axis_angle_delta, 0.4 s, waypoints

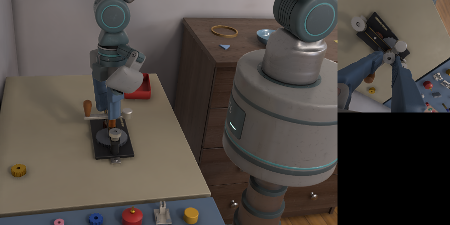R 506 110 99, -4 5 -100, -61 79 7, 27. Base. Camera 523 991 652, -15 -84 -52, -99 11 10

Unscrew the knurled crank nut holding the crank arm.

position: -0.6 0.0 0.1; rotation: 0.00 0.00 1.00 17.2; gripper: 4.2
base: 0.0 0.0 0.0
